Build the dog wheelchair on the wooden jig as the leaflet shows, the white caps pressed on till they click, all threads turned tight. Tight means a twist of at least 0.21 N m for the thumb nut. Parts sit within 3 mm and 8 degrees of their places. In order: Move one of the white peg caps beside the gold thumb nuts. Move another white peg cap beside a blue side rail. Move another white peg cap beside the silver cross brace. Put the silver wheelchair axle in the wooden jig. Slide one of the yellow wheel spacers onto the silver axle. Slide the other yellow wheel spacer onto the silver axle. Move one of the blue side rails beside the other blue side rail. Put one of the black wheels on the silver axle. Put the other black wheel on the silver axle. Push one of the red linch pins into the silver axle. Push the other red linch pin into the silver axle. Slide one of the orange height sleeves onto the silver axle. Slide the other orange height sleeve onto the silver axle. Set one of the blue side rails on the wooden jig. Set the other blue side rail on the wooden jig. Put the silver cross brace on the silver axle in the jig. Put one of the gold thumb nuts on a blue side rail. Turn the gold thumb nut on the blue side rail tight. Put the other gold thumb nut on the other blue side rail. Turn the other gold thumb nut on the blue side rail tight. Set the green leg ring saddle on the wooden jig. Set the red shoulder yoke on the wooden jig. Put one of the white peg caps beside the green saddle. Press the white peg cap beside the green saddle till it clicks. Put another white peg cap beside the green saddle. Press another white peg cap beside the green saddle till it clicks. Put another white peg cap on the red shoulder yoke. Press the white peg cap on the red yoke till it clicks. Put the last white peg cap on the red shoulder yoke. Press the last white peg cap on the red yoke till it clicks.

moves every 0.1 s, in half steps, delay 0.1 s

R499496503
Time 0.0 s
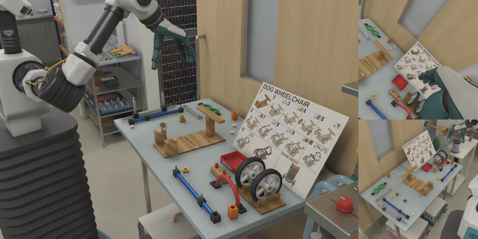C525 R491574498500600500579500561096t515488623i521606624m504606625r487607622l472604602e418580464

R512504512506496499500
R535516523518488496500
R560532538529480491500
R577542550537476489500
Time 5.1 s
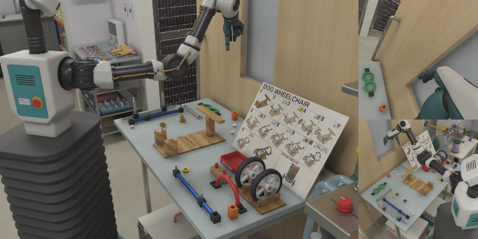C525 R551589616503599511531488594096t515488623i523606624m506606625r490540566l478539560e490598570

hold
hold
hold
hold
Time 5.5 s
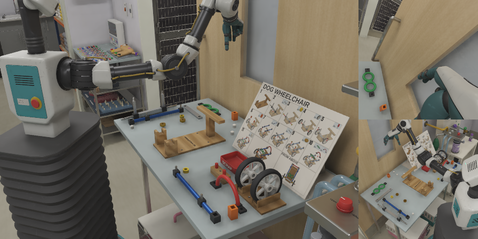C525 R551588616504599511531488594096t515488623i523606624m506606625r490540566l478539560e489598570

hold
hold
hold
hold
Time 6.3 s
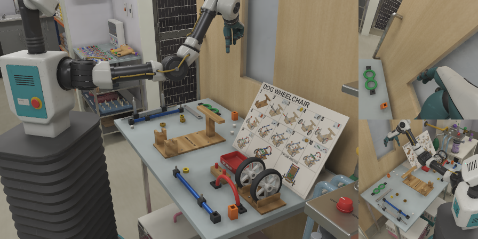C525 R552593616503600508530491595093t515492624i524599626m506601625r490540566l478539560e489600570

R521610503482518500500t500512500i500489500m500488500
R521608501486526498500t500513500i500489500m500488500
R520608500493534494500t500513500i500489500m500488500
R519608498499536494500t500512500i500489500m500488500
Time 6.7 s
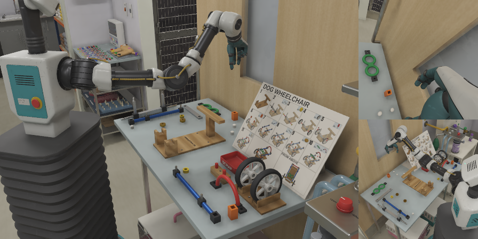C525 R557615617502600496540503591061t515508624i524583626m506586625r490540566l478539560e489610566

R519610498504536494500t500510500i500495500m501490500
R520610500508534494500t500502500i500495500m501495500
R520610500510530493500t500502500i500498500m500497500
R520610500511526495500i500497500
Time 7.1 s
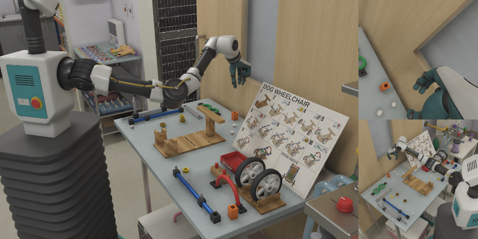C525 R562638617505600496562500579038t515520624i524574626m507573625r490540566l478539560e488620551

R520608500512524497500t500509499i499495499m500495499r500501498l501501499
R520608500514520496500t500503500i500499500m500498500r500500499l501500500
R517592499511516495500t500501500i500501500m500501500
R513576498509512496500t500497500r500500501
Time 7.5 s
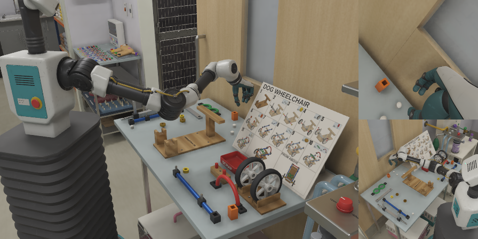C525 R567663617508600504575491566030t515524624i523569625m506570625r490540565l479539559e484631546

R506550499505508497500t500498500i500502500
R504530498504506498500
R499510498
R497500499
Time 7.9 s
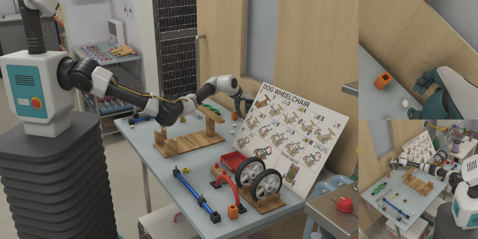C525 R569673617510599507578488561035t515522624i524572625m506572625r490540566l479539559e483634548

hold
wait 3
R495492498
R493490499
R495492498
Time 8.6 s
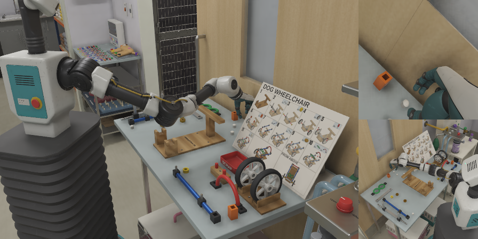C525 R569673617510599508578488561035t515522624i524572625m506572625r490540566l479539559e482635548

hold
hold
R500516500
R503538501
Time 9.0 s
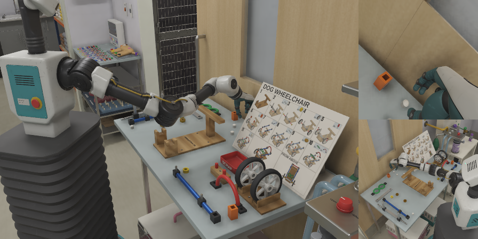C525 R569673617510599508578488561035t515522624i524572625m506572625r490540566l479539559e483634547

R502548504
R504542503
R501534502
R498524501
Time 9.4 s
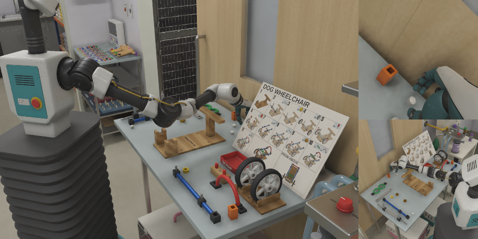C525 R570684618510599508578488561035t515522624i524572625m506572625r490540566l479539559e480639553

R497510499
R497502499
hold
Rt500504500i500495500m500495500
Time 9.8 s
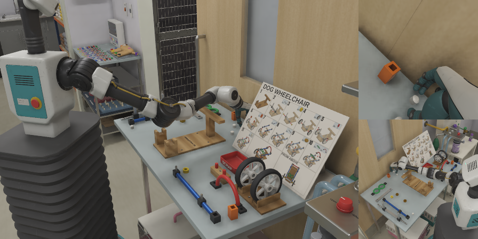C525 R570685618510599508578487561035t515522624i524572625m506572625r490540566l479539559e480639554

hold
Ri500495500m500495500
Rt500504500i500495500m500495500
Ri500495500m500495500
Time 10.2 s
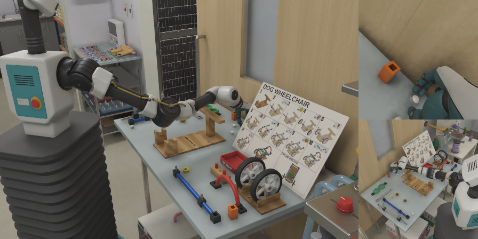C525 R571685618510599507578488561027t515525624i524567625m506567625r490540566l479539559e480639555

Rt500504500i500495500m500495500
Rt500504500i500495500m500495500
Rt500504500i500495500m500495500
Rt500504500i500495500m500495500
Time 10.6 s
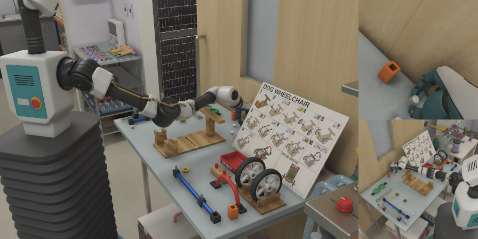C525 R571685618510599507578488561017t515528624i524561626m506561625r490540566l479539559e480639555

Rt500504500i500494500m500495500
Rt500505500i500494500m500495500
Rt500501500i500498500m500499500
Rt500507498i499497498m500498498r500500499l500500499
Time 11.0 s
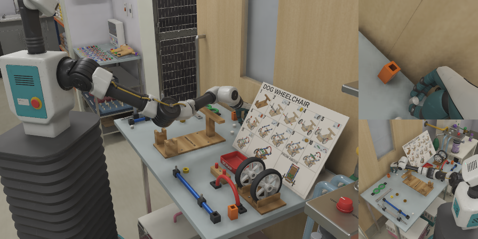C525 R571685618510599508578488561011t515530625i524556626m506556626r490540566l479539559e480639555

Rt501512496i499495497m500495497r500500497l500500498
Rt501516495i498493497m500493496l501500497
R497492499r500500497
R497484499m499493497r500500497l501501497
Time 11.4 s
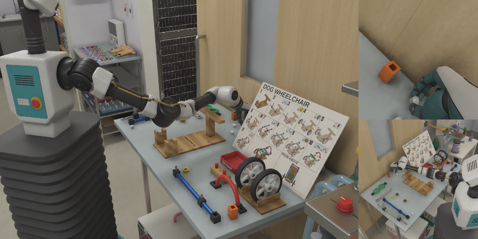C525 R571685618510599508578488561009t515532624i524556625m507556625r490540564l479539557e480639555

R497472499i499492497r500500497
R495466498r500500497l500500498
R495474498r500500497l500500498
hold
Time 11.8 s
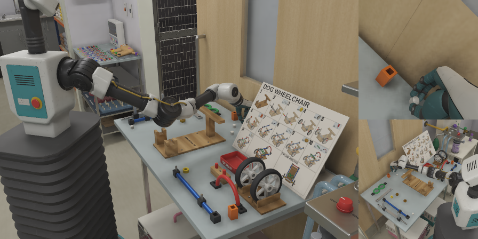C525 R571681618510599508578488561008t515532624i524555625m506556625r490540560l479539554e480638553

Rr500501497l500501498
hold
hold
R474486506497498504500t502514496r500501499l500501499
R450476515493494508500
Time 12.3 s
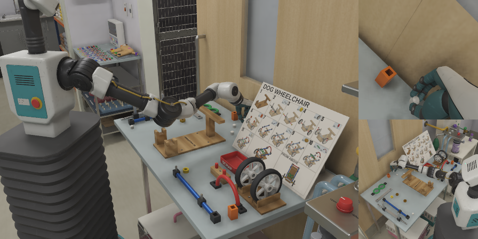C525 R570681618510599507578488561008t515532624i525555625m506556625r490541557l479540552e481638553

R422466526488490512500
R404460532485490516500r499501499l500501499
R395456534484490517500
R392456534484488517500
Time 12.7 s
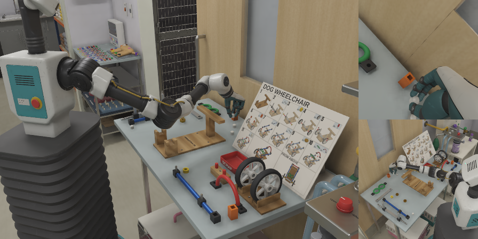C525 R554674623501600499575500566008t516533624i525555625m506556625r490542556l478542551e481638549

R391462532486488518500
R388466529488490517500
R385474524490494511500
R383482514493496508500
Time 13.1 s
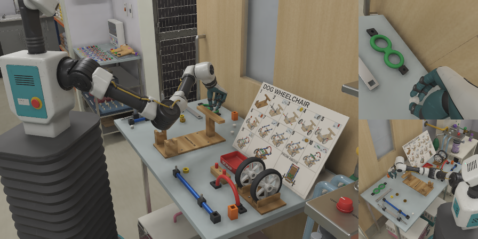C525 R529667630491599489569514571008t516533624i525555625m506556625r490542556l478542551e478641551

R382498498500500500500
R383510482507506492500
R386520470516510486500
R388526465520512482500
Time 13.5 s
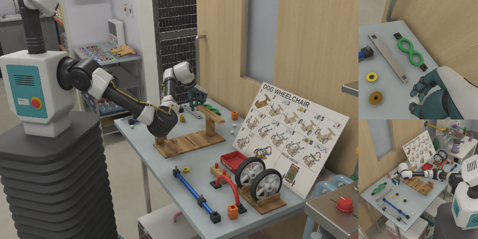C525 R507669627495600493572508569008t516533624i525555625m506556625r490542556l478542551e476643537

R397528465520512482500
R407526471518512482500
R424524476515512484500
R453530485508508489500
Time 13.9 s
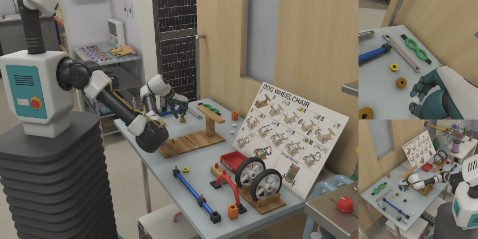C525 R490674622507600505577492563008t516533624i525555625m506556625r490542556l478542551e468651527

R481536493t500513496r500501500
R498538501500500500500
R501534502
R499526503
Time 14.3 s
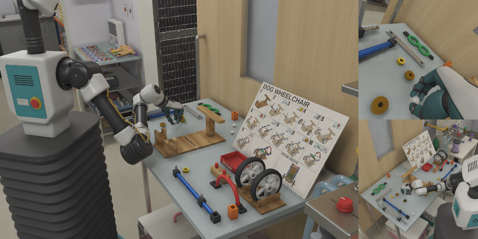C525 R487681620510599508578488561008t516533624i525555625m506556625r490543556l478542551e452663526

R496520502
hold
hold
R498498501
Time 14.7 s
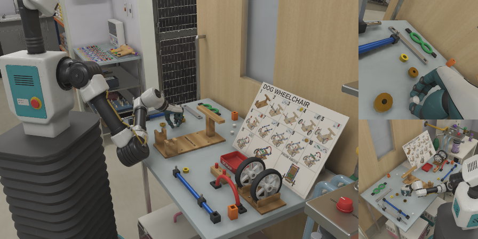C525 R487685620510599508578488561008t516533624i525555625m506556625r490543556l478542551e449665526

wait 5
R500498504
hold
hold
hold
